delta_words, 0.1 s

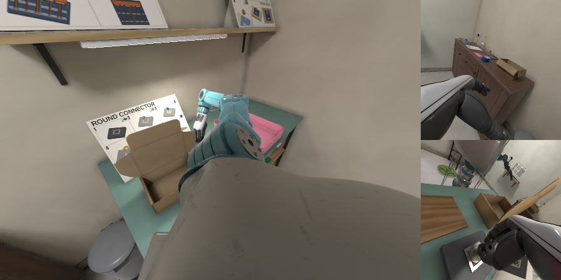R -51 481 599, 0 100 0, -46 0 -89, 18, tips 15 31 123, 24 63 124, 7 64 124. L -350 419 -252, -31 52 79, 90 -11 43, 96, tips 15 12 123, 21 -106 124, 4 -106 125. Base. Head -86 39. Camera 564, 0 63 77, 100 0 0

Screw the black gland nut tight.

R down 3 cw 22 close 15t503523492i498489497m499489496 L right 0 tipaway 0 B500500500
